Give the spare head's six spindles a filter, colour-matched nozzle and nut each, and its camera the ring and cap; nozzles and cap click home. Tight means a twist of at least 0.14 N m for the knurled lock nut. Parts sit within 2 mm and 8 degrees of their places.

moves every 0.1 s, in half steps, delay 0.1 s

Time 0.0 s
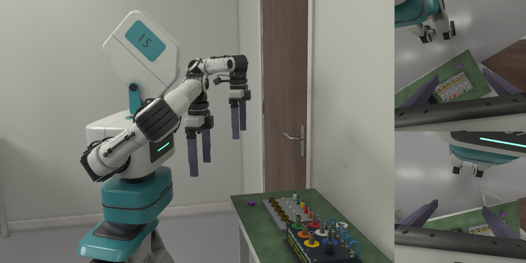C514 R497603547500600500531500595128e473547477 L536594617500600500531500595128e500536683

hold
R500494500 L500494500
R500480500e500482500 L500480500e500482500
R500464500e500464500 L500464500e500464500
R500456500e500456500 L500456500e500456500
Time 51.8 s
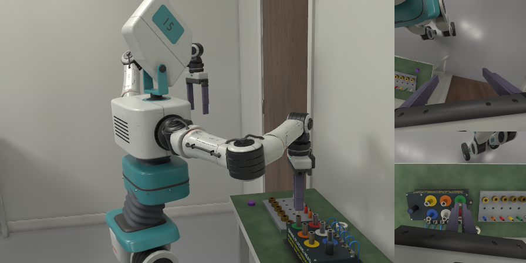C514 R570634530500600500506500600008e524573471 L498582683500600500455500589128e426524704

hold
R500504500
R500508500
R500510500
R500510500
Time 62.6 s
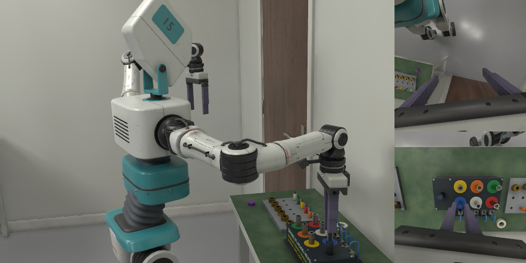C514 R586638504500600500506500600022e520574468 L498582683500600500455500589128e426524704

R500462498
R500460504
R502468528
R502482554
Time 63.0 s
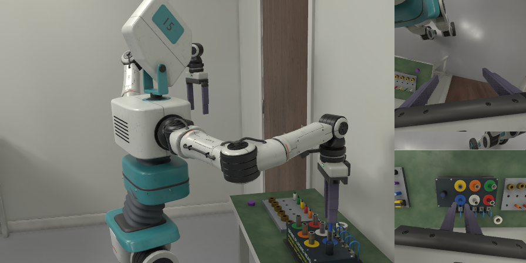C514 R586630504500600500506500600022e520574468 L498582683500600500455500589128e426524704

R504502582
R503520600
R503526608
R503526608
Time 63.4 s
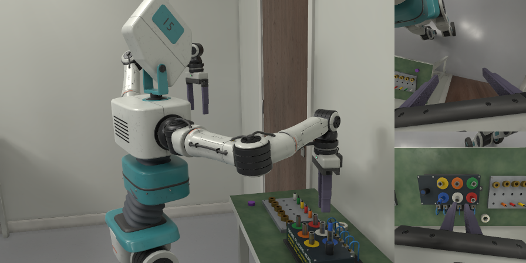C514 R587631523500600500506500600022e529572474 L498582683500600500455500589128e426524704

R503526610
R503528608e558488560
R503528608
R505524608
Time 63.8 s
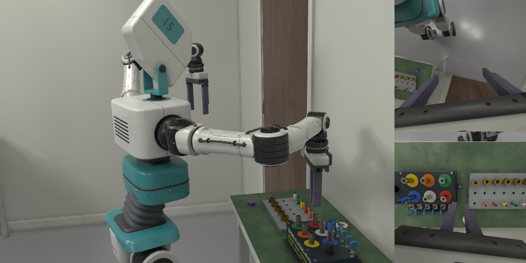C514 R588637547500600499506501600022e541570485 L498582683500600500455500589128e426524704

R503526608
R503526608
R503526606
R505524602
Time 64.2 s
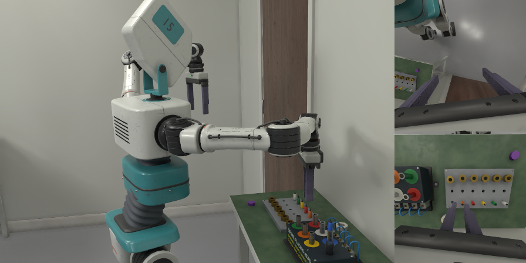C514 R589643570500600500506500600022e553570502 L498582683500600500455500589128e426524704

R504524588
R502524570
R502522542
R502516522
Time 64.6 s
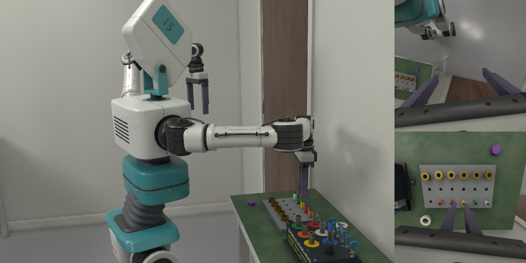C514 R589648588500600500506500600022e559572519 L498582683500600500455500589128e426524704

R500510508
hold
hold
hold
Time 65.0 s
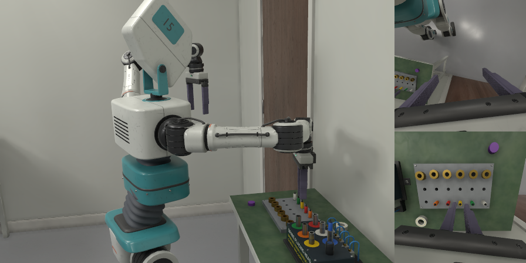C514 R589650590500600500506500600022e560573521 L498582683500600500455500589128e426524704

R500508500
R500516500
R500526500
R502532500
R500534500e502508508
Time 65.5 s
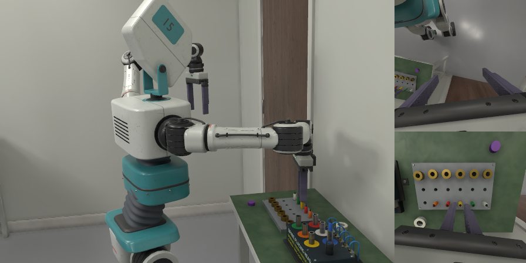C514 R589653590500600500506500600022e560575521 L498582683500600500455500589128e426524704

R500530500
R500522500
R500514500
hold
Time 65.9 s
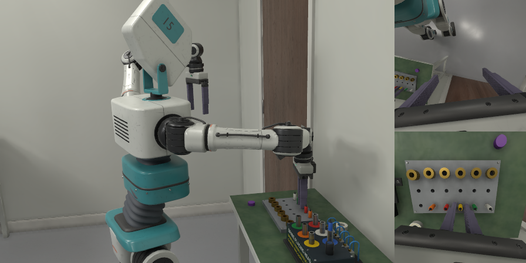C514 R590660589500600500506500600022e560577522 L498582683500600500455500589128e426523704

R500500500
R500500500500500500478
hold
hold
hold
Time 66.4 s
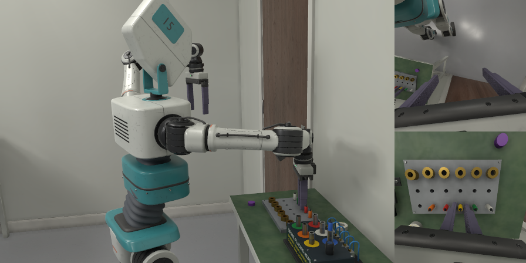C514 R590660590500600500506500600016e560577522 L498582683500600500455500589128e426523704

hold
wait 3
R500484500
R500468498
R498450490
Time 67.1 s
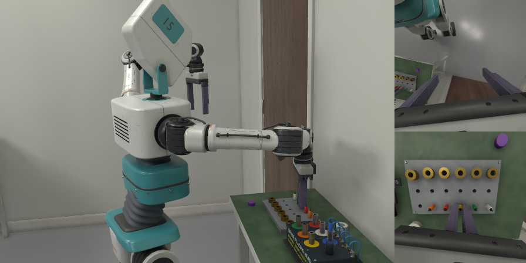C514 R590659590500600500506500600010e560576522 L498582683500600500455500589128e426523704

R494440476
R490444448
R484454420
R481464404
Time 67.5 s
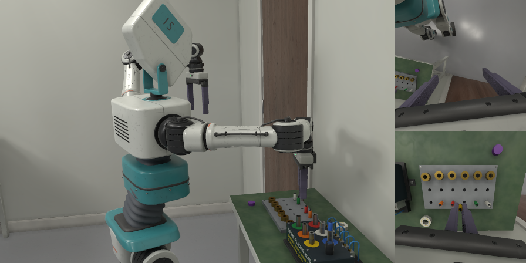C514 R589648584501600500506500600010e558572515 L498582683500600500455500589128e426523704

R481470400
R481476400
R481476400
R481474398
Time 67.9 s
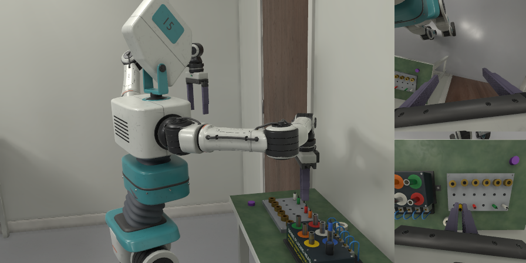C514 R584641562501600501506499600010e549570495 L498582683500600500455500589128e426523704

R481474398
R483478398
R483482398
R481486398
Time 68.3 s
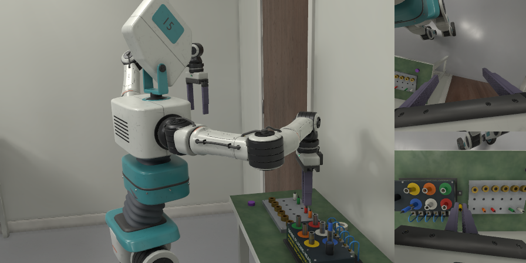C514 R580635540501600501506499600010e535571479 L498582683500600500455500589128e426523704

R481488398
R483490398
R483494402e432518466
R484500418e446518478
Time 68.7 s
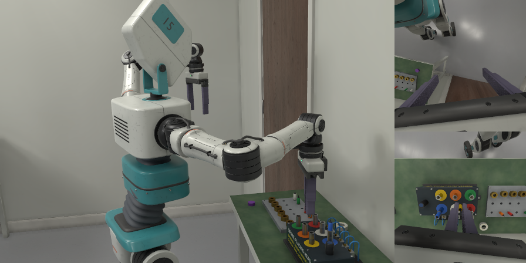C514 R576632518500600501506499600010e520573468 L498582683500600500455500589128e426523704

R488504434e456516484
R492508458
R496510478
R498508492
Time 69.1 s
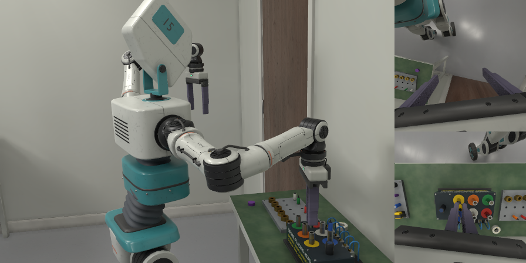C514 R573633503500600501506499600010e510577464 L498582683500600500455500589128e426524704

hold
hold
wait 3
R502500502
hold
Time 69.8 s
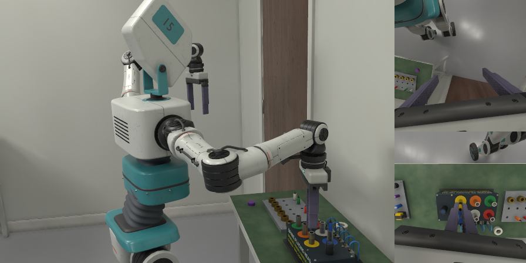C514 R573634502500600500506500600010e509577464 L498582683500600500455500589128e426524704

hold
hold
R500502500
R500506502
R500508502
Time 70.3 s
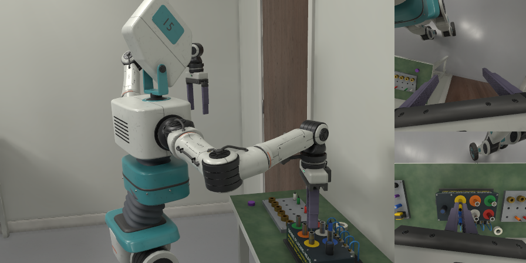C514 R573634503500600500506500600010e509577464 L498582683500600500455500589128e426524704

R500510500
R498512500
R498512500
R500512500
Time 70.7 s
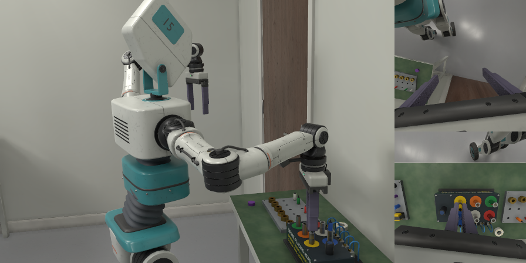C514 R573636503500600500506500600010e509577464 L498582683500600500455500589128e426524704

R500514500
R500518500
R500522500
R500524500
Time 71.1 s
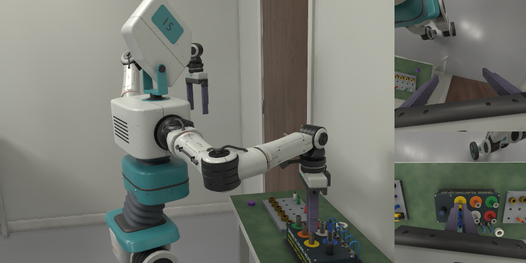C514 R573637503501600500506500600010e509576464 L497582683500600500455500589128e426524704

R500528500
R500532500
R500530500
R500532500
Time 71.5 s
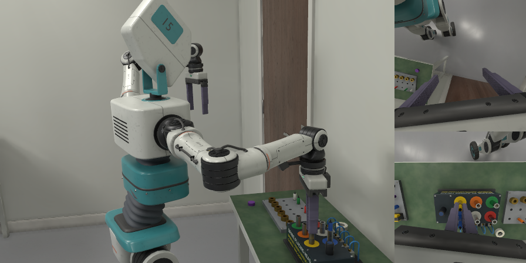C514 R573638503501600500506500600010e509576464 L497582683500600500455500589128e426524704

hold
hold
R498514500
R498498500
R500494500
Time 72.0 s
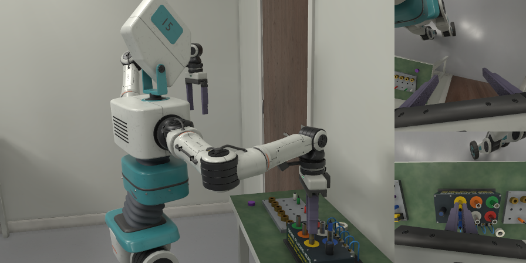C514 R573639503501600500506500600010e509576464 L497582683500600500455500589128e426524704

hold
R500494502
hold
R500500500
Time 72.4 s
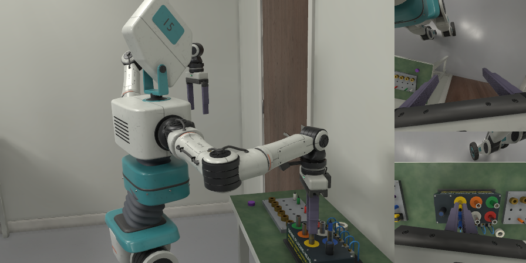C514 R573639503500600500506500600010e509576464 L498582683500600500455500589128e426524704

hold
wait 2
R500500500500500500512
hold
hold
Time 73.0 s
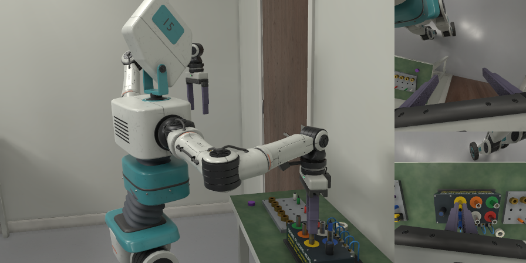C514 R573639503500600500506500600010e509576464 L498582683500600500455500589128e426524704

hold
hold
hold
R498486500
R498472500
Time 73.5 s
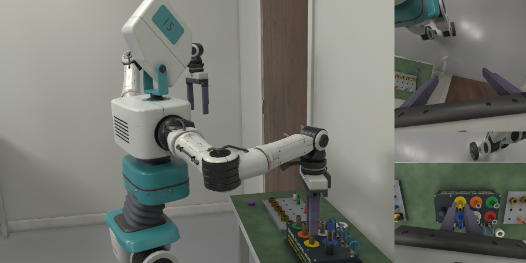C514 R573639503500600500506500600022e509576464 L498582683500600500455500589128e426524704

R500462502
R502460506
R504468526
R506480552
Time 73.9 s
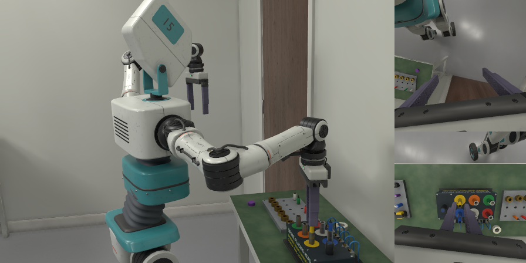C514 R573631503500600500506500600022e510576464 L498582683500600500455500589128e426524704

R512496580
R513512598
R513522606
R513522606
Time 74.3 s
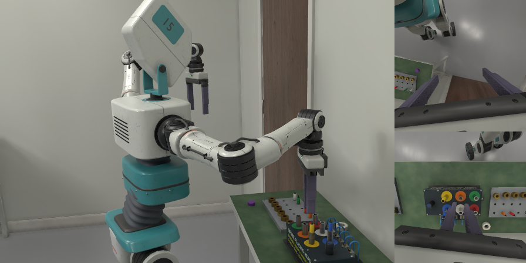C514 R575630519500600500506500600022e521574469 L498582683500600500455500589128e426524704

R515520606
R515520606
R513522606e566488564
R515520606e564486570
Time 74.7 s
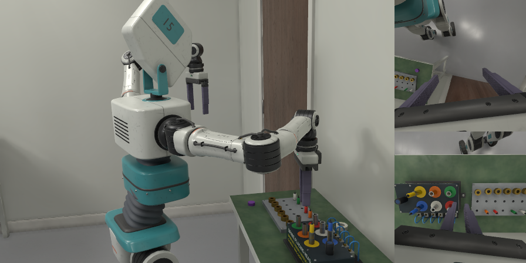C514 R578634542500600499506501600022e537572480 L498582683500600500455500589128e426524704

R515518604
R513522604
R513522606
R515520606
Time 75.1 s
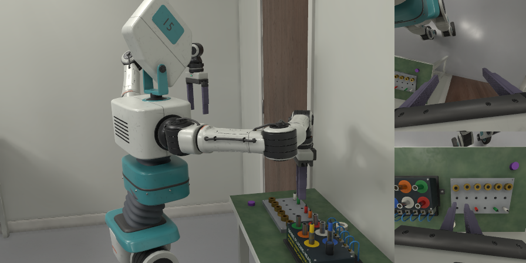C514 R582639565500600499506501600022e550570497 L498582683500600500455500589128e426524704

R515520606
R515520604
R513520604e523506598
R513520600e515506594
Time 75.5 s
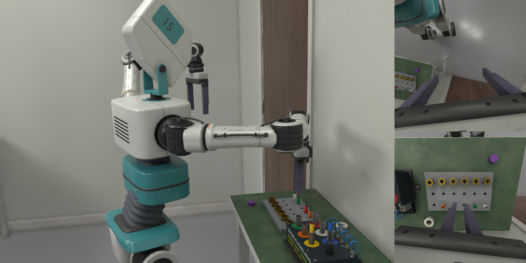C514 R585643588500600499506501600022e559572518 L498582683500600500455500589128e426524704

R512520584e508504580
R510520564e504508566
R506518542
R504516520
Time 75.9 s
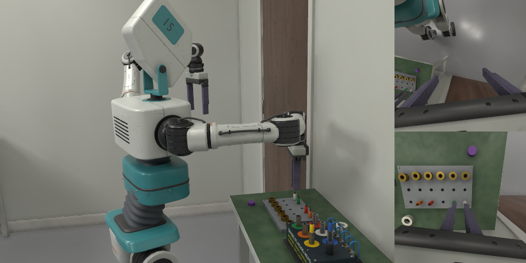C514 R587648607500600499506501600022e562573537 L498582683500600500455500589128e426524704

R502510506
hold
R500500500
hold
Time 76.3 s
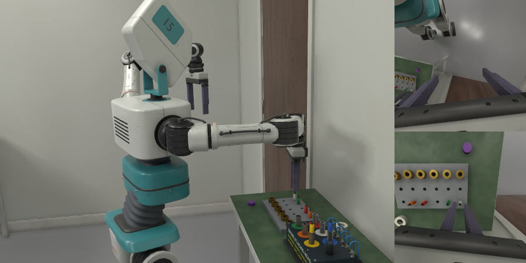C514 R588650610500600500506500600022e561574540 L498582683500600500455500589128e426524704

R500500500
R500508500
R500516500
R500526500
R500532500
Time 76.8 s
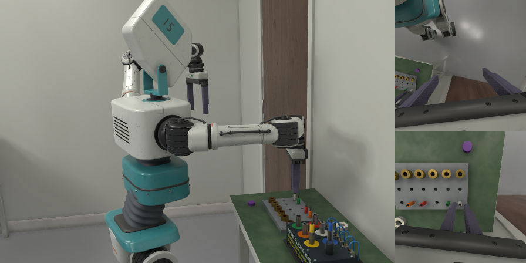C514 R588652610500600500506500600022e561575540 L498582683500600500455500589128e426524704

R500534500
R500530500
R500520500
R500512500
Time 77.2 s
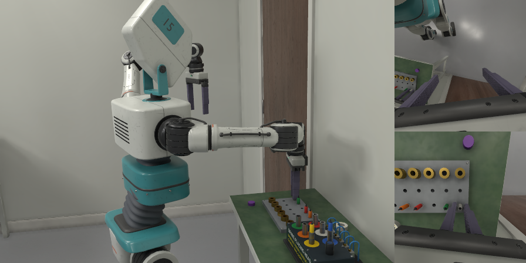C514 R588659610500600500506500600022e561578540 L498582683500600500455500589128e426524704

hold
R500502500
R500500500500500500478
hold
hold
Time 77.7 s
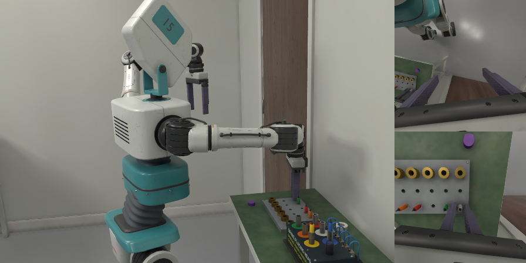C514 R588660610500600500506500600022e561579541 L498582683500600500455500589128e426524704

hold
hold
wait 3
R500486500
R500468498
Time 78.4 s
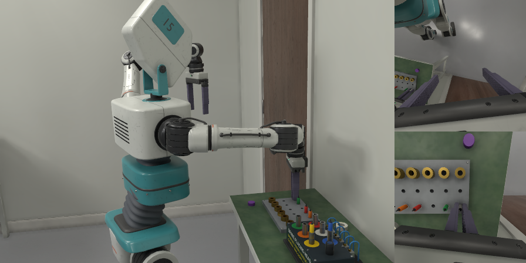C514 R588660610500600500506500600010e561579541 L498582683500600500455500589128e426524704

R500450490
R500440474
R500444444
R498456416
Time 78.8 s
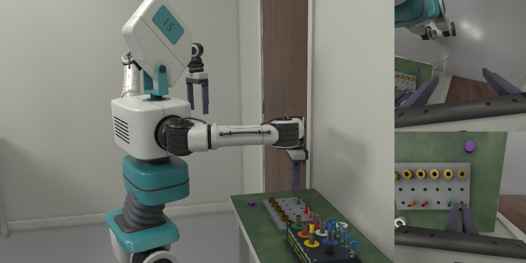C514 R588651607500600500506500600010e562575537 L498582683500600500455500589128e426524704

R497470398
R497478394
R497480394
R497480392
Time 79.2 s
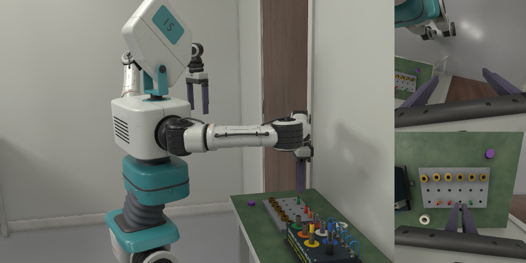C514 R587643587501600501506499600010e559571517 L498582683500600500455500589128e426524704

R497482392
R497482392
R499480394e450492420
R499480394
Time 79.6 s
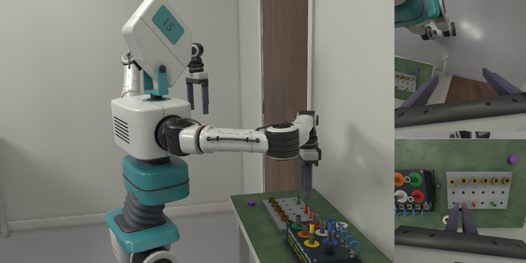C514 R586639563500600501506499600010e550571497 L498582683500600500455500589128e426524704

R497480394
R497482392
R497484394
R499486398
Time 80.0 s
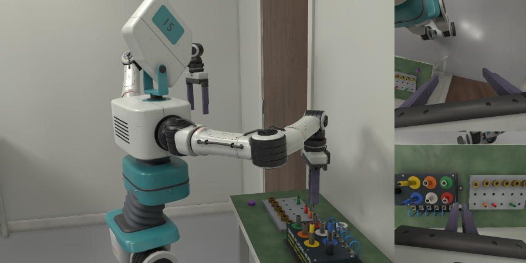C514 R586634540500600500506499600010e538571481 L498582683500600500455500589128e426524704

R498492412
R498498430
R498506454
R500510476
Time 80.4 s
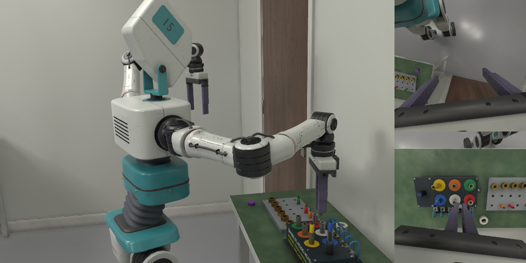C514 R585633521500600500506500600010e527573473 L498582683500600500455500589128e426524704

R500508492
hold
R500500500
hold
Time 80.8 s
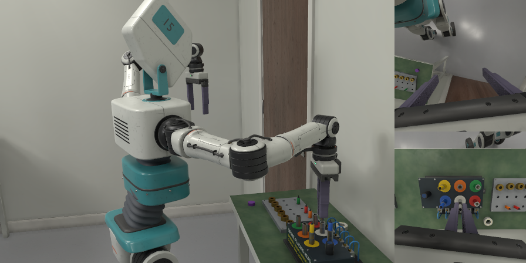C514 R585634517500600500506500600010e526573472 L498582683500600500455500589128e426524704

hold
R500504500
R500508500
R500510500
R500512500
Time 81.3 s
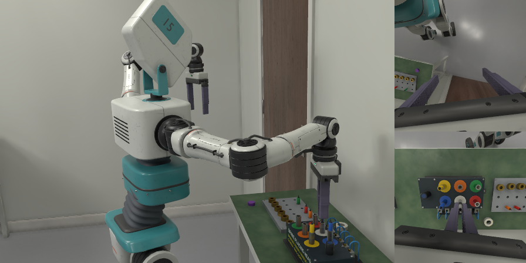C514 R585635517500600500506500600010e526573472 L498582683500600500455500589128e426524704

R500512500
R500512500
R500514500
R500518500
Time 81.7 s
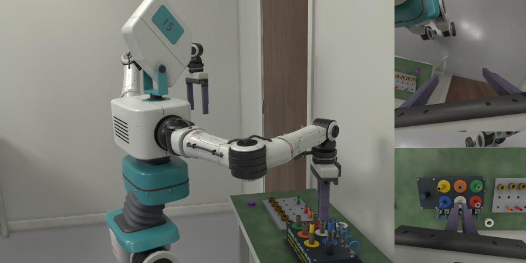C514 R585637517500600500506500600010e526573472 L498582683500600500455500589128e426524704

R500520500
R500524500
R500528500
R500532500
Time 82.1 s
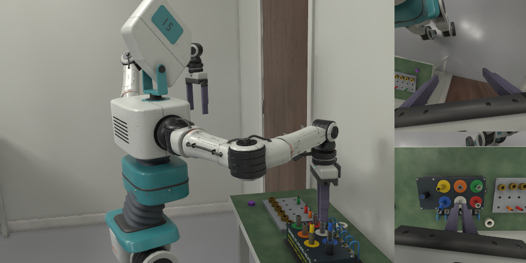C514 R585637517501600500506500600010e526573472 L497582683500600500455500589128e426524704

R500536500
R500532500
R500534500
hold
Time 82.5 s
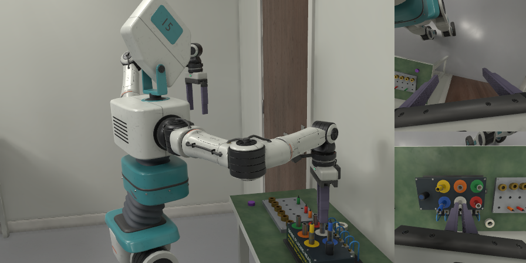C514 R585638517501600500506500600010e526574472 L497582683500600500455500589128e426524704

hold
R500514500
R500498500
R500496500
R500494500
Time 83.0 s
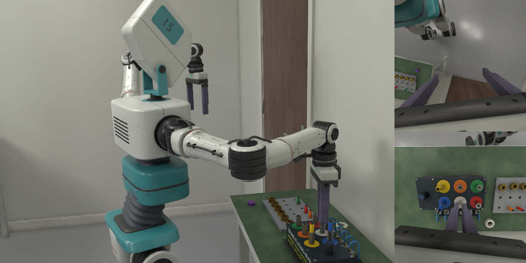C514 R585638517500600500506500600010e525574472 L498582683500600500455500589128e426524704

hold
hold
R500500500
hold
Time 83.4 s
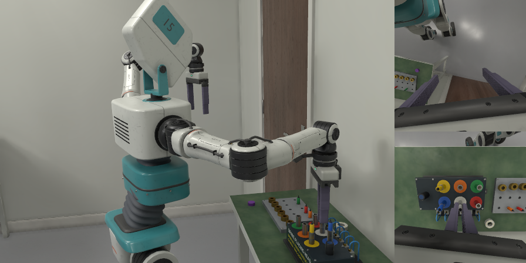C514 R585638517500600500506500600010e525574472 L498582683500600500455500589128e426524704

hold
hold
R500500500500500500512
hold
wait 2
